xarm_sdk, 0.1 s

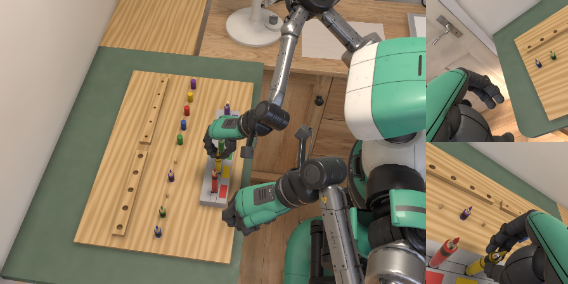R 483 -14 118, 8 0 -100, 97 -24 8, 8, tips 16 35 124, 24 59 125, 6 58 125, -10 42 56, -22 41 51. L 380 249 280, 0 -1 -100, -99 -15 1, 42, tips 15 -18 124, 23 -75 125, 6 -75 125, -10 -40 66, -21 -39 59. Base. Camera 387 698 1121, 9 -59 -80, -99 -15 0
right.set_servo_cartesian([483.4, -14.5, 118.2, 175.5, -1.0, 75.9])
right.set_gripper_position(73)
right.move_thumb(15.7, 35.4, 124.4)
right.move_index(24.0, 59.2, 125.3)
right.move_middle(6.4, 58.0, 124.9)
right.move_ring(-10.3, 41.9, 56.1)
right.move_little(-21.8, 41.3, 51.3)
left.set_servo_cartesian([380.1, 248.8, 279.6, 179.7, -0.5, -81.5])
left.set_gripper_position(370)
left.move_thumb(15.1, -18.1, 124.3)
left.move_index(23.4, -74.8, 125.5)
left.move_middle(6.3, -75.0, 125.2)
left.move_ring(-10.3, -40.2, 66.3)
left.move_little(-21.3, -39.5, 59.1)
base.move(0.0, 0.0, 0.0)

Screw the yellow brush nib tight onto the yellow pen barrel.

right.set_servo_cartesian([483.7, -13.2, 117.8, 174.7, -0.3, 46.4])
right.set_gripper_position(0)
right.move_thumb(16.6, 46.0, 121.3)
right.move_index(22.7, 54.0, 123.5)
right.move_middle(6.2, 53.6, 123.1)
right.move_ring(-10.5, 42.1, 55.8)
right.move_little(-21.4, 41.3, 51.2)
left.set_servo_cartesian([380.7, 248.5, 279.5, 179.7, -0.5, -81.5])
left.move_thumb(15.2, -17.3, 123.9)
left.move_index(23.4, -74.9, 125.4)
left.move_middle(6.2, -75.0, 125.1)
left.move_ring(-10.3, -40.3, 66.4)
left.move_little(-21.0, -39.5, 59.1)
